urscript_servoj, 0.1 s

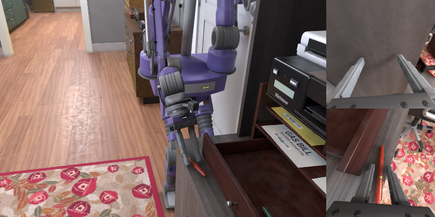R joints 5 33 131 16 48 153, 599 -181 769, 57 16 -81, 27 -96 0, 28. L joints -5 -29 99 -8 13 -172, 442 139 1085, 93 -6 -37, -6 -100 0, 80. Torso joints 256. Camera 1251 -408 1296, -87 18 -46, 20 98 1
servoj([0.0792, 0.5708, 2.2940, 0.2876, 0.8331, 2.6683]) # right
rq_move(165) # right
servoj([-0.0931, -0.4996, 1.7353, -0.1404, 0.2238, -3.0098]) # left
rq_move(0) # left
set_torso([0.256])

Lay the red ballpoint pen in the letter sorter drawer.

servoj([0.0790, 0.5786, 2.2975, 0.2875, 0.8334, 2.6685]) # right
